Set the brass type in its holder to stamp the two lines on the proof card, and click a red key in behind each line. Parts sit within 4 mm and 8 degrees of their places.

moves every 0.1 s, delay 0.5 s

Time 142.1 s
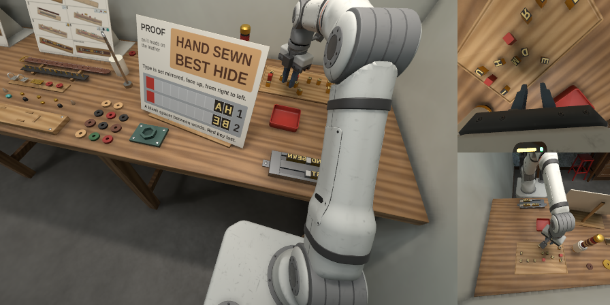C556 R555624415500600499559499419026e549543324

hold
R500501500
hold
hold
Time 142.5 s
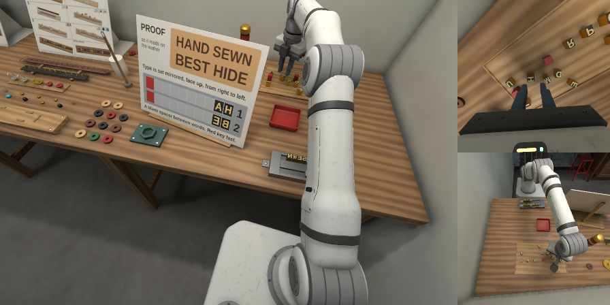C556 R555626432500600500571500430026e549562339

hold
R501501499
R501504499
R501509500
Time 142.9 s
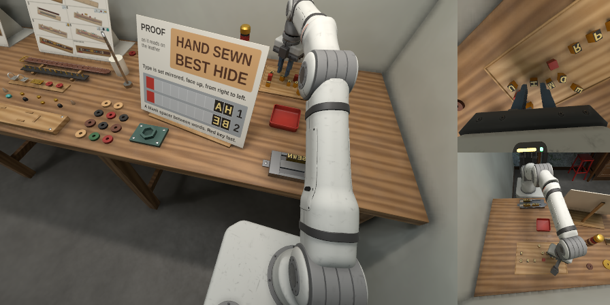C556 R555628434500600500572500431026e549565341

R500513500
R500513500
R500508500
hold
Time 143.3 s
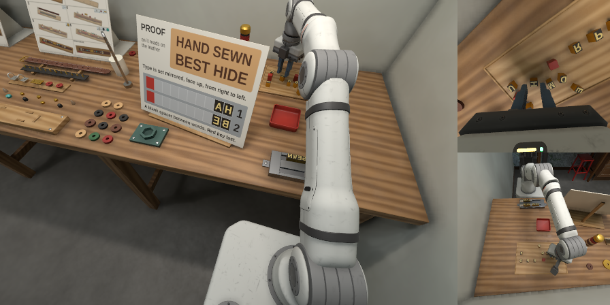C556 R555628434500600500572500431026e549565341

hold
hold
R500500499500500500484
hold
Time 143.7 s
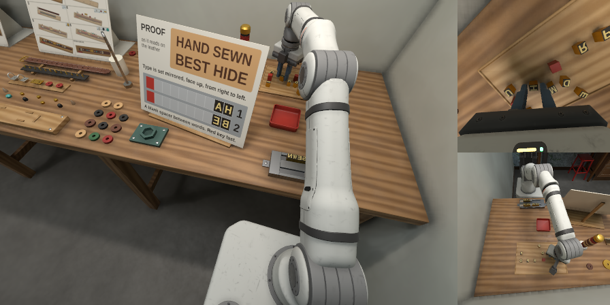C556 R555633434500600500572500431026e549565341

hold
hold
R500495500
R500488500500500500493
R500477500
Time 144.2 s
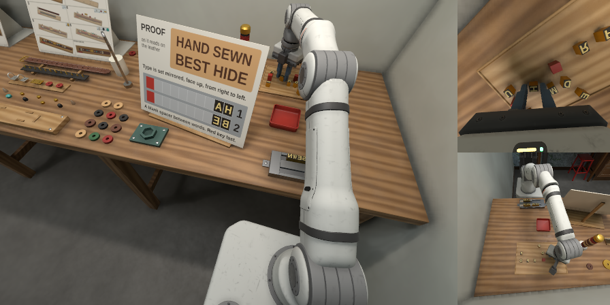C556 R555634434500600500572500431023e549565341

R500468499
R500469495499501500500
R500480488499503500500
R501492477500506500500
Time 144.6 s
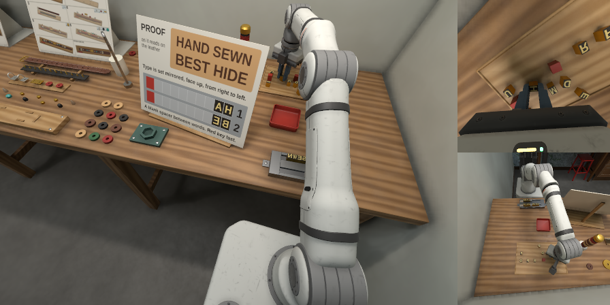C556 R555633434500600500572500431017e549565341

R503497461500510500500
R503498446500513500500
R503499436500516500500
R502499430500517500500
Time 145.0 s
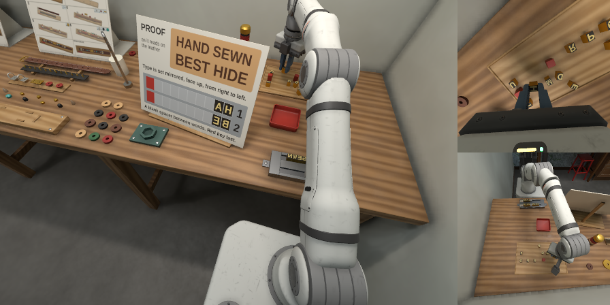C556 R555622433500600500572500430017e549563340

R502499427499518501500
R501500426499518501500
R500500427499519500500
R498500427499519500500
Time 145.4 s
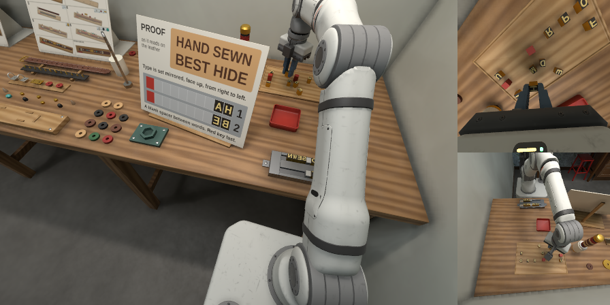C556 R556620419500600500562500422017e549546327

R496500427499519500500
R495500427499518500500
R494500427499518500500
R493500428499519500500
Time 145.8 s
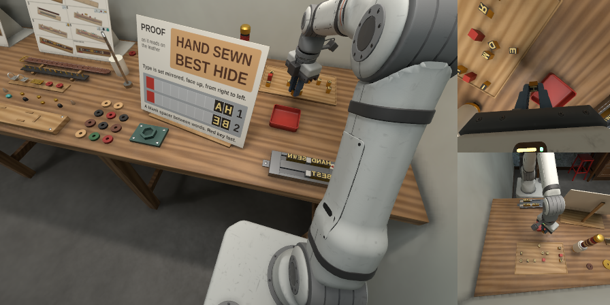C556 R557620390500600501541501409017e549527303

R492500429498519500500
R491500434499517500500
R492500442499515501500
R493501456499511501500
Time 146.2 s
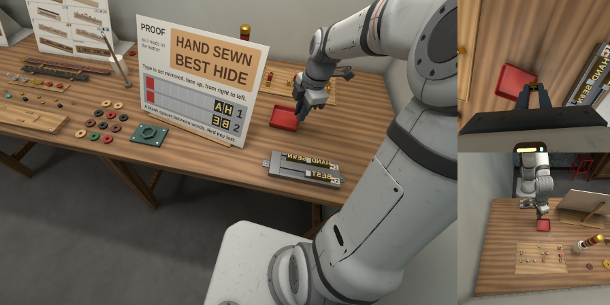C556 R556620361500600501516501401017e547516279

R495503472499508500500
R497508486499504500500
R499513494
R500514498
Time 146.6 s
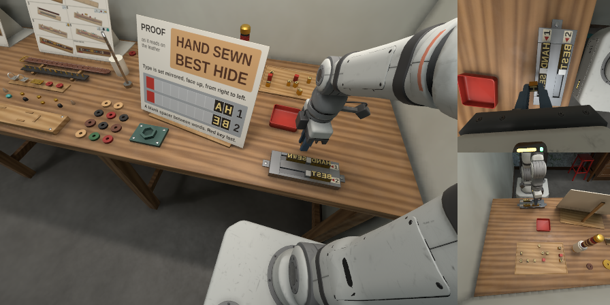C556 R553620332500600501490501401017e544513253

R500510500
R500505500
hold
hold
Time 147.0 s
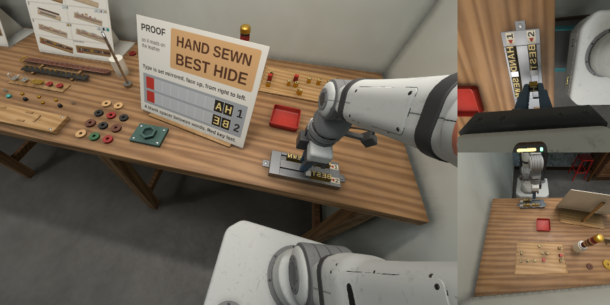C556 R551622319500600501478501402017e543514240

R500500500
hold
R500501500
R501503500
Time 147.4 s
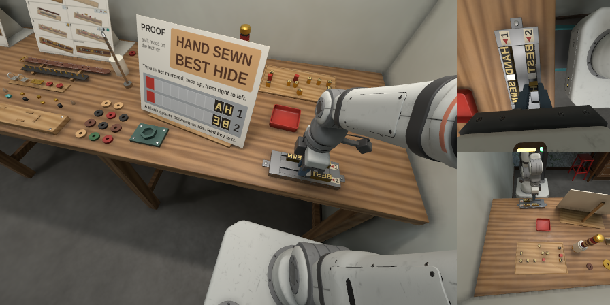C556 R551626318500600500478500402017e543513243

R502506500
R502506500
R501506500
R501506500
R502506500
R503504500
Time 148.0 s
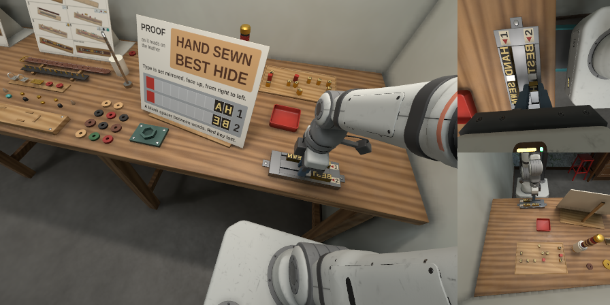C556 R551627318500600500478500402017e543513243

R503501499
R502500499
hold
hold
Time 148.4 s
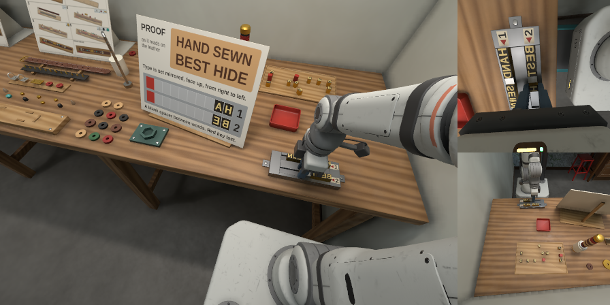C556 R551630318500600500478500402017e544513246

R501500500500500499510
R501500500500500499509
hold
hold
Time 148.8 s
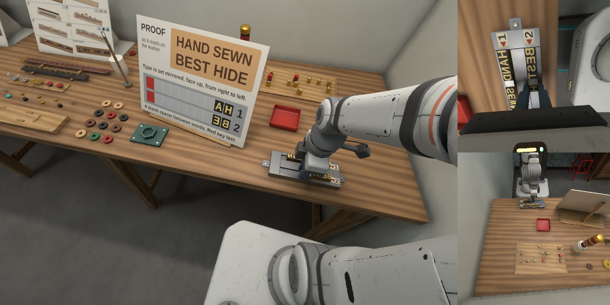C556 R552631318499600500478500402017e544513246

R500498500
R500493500
R500487501
R500482502500499500500
R501483510500496500500
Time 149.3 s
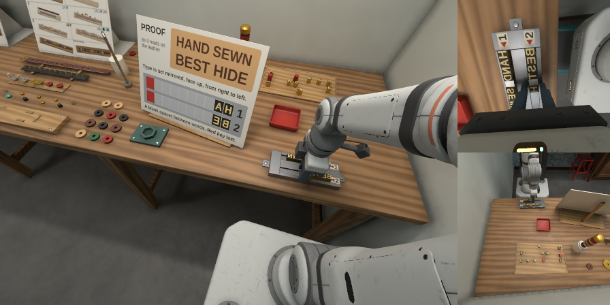C556 R552631318500600500478500402026e543513246

R502489522500490500500
R503495538499483500500
R504499553499477500500
R504500563500473500500
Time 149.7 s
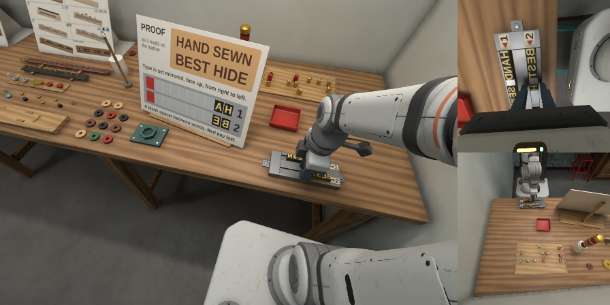C556 R552628318500600500478500402026e543513244

R503500569501470500500
R501499571501469500500
R499500572500470500500
R496500572500471500500
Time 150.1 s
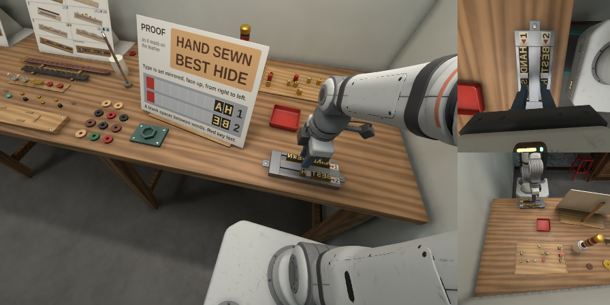C556 R553623327500600500491500400026e544513250

R493500571501471500500
R490499570501472501500
R487500570501473501500
R484500570501475500500
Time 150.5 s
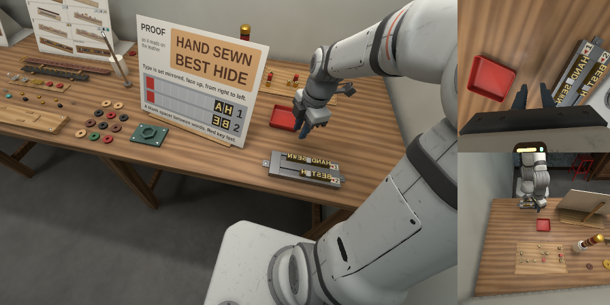C556 R554623353500600500531500405026e546515275

R481500569501476500500
R479500564501478500500
R480502556501481500500
R483505543501486500500
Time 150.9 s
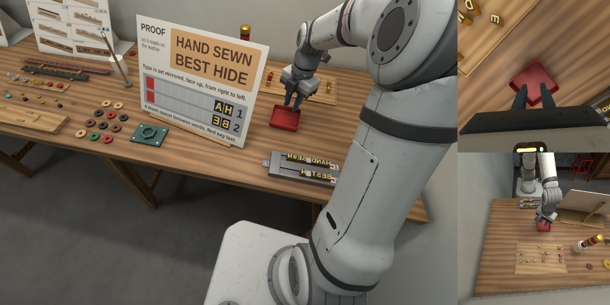C556 R552623382500600499566499425026e547524299

R488508529501491500500
R493509516501495500500
R497507506
R500504501
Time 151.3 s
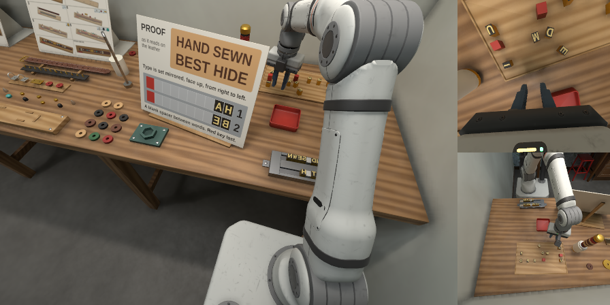C556 R545624410500600499587500451026e544539320

R501501500500500500500
hold
hold
R500502500
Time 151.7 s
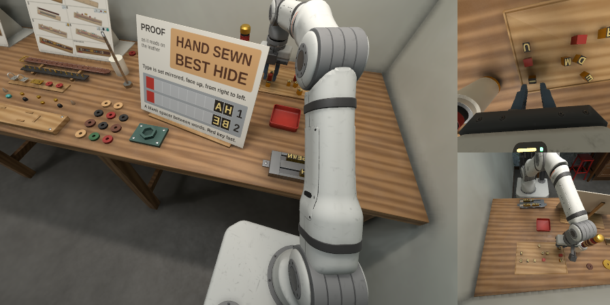C556 R539627423500600500594500465026e542551331

R500505500
R500511500
R500514500
R500512500
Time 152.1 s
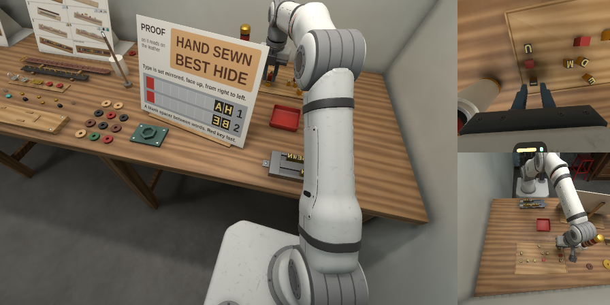C556 R539628424500600500594500465026e542551332

R500508500
hold
hold
hold
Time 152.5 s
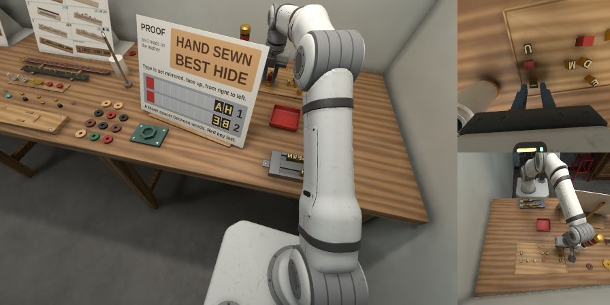C556 R539631424500600500594500465026e542552332

R500500500500500500484
hold
hold
hold
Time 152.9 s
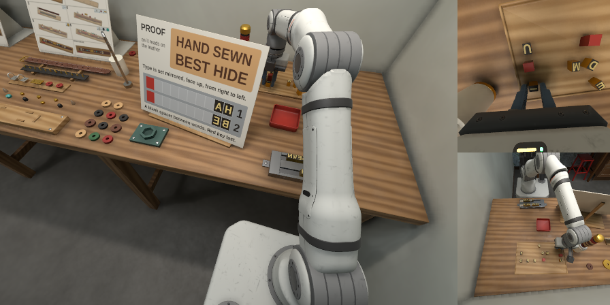C556 R540634424500600500594500465026e542553333

R500498499
R500491499500500500493
R500483499
R500472500
R501466498
